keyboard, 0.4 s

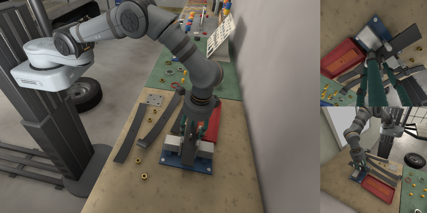R 137 544 442, 2 99 12, -21 13 -97, 63. Base. Camera 669, 1 68 73, 100 -2 0

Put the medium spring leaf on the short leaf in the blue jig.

> r32 x1
